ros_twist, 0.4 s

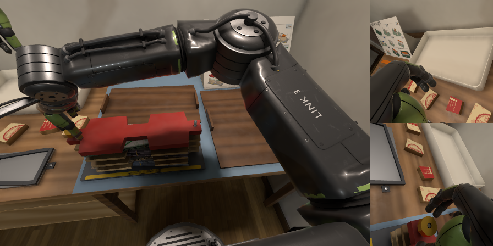R 404 233 166, 0 0 -100, 71 70 0, 46, tips 15 16 124, 24 78 125, 6 77 125, -10 41 64, -22 40 58. L 562 330 311, 1 -1 -100, -69 -72 0, 59, tips 15 -10 124, 24 -83 126, 7 -84 126, -10 -40 66, -22 -39 60. Base. Head -10 49. Camera 99 -11 493, 64 -12 -76, -18 -98 0

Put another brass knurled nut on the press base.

right_twist: {linear: {x: 0.002, y: -0.003, z: 0.023}, angular: {x: 0.00, y: 0.00, z: 0.00}}
right_gripper: {position: 0.046}
right_thumb: {thumb_x: 0.000, thumb_y: 0.000, thumb_z: 0.000}
right_index: {index_x: 0.000, index_y: 0.000, index_z: 0.000}
right_middle: {middle_x: 0.000, middle_y: 0.000, middle_z: 0.000}
right_ring: {ring_x: 0.000, ring_y: -0.003, ring_z: 0.002}
right_little: {little_x: -0.001, little_y: -0.002, little_z: 0.003}
left_twist: {linear: {x: 0.000, y: 0.000, z: 0.000}, angular: {x: 0.00, y: 0.00, z: 0.00}}
left_gripper: {position: 0.059}
left_thumb: {thumb_x: 0.000, thumb_y: 0.000, thumb_z: 0.000}
left_index: {index_x: 0.000, index_y: 0.000, index_z: 0.000}
left_middle: {middle_x: 0.000, middle_y: 0.000, middle_z: 0.000}
left_ring: {ring_x: 0.000, ring_y: 0.000, ring_z: 0.000}
left_little: {little_x: 0.000, little_y: 0.000, little_z: 0.000}
cmd_vel: {linear: {x: 0.000, y: 0.000}, angular: {z: 0.000}}
head: {pan: 0.00, tilt: 0.00}
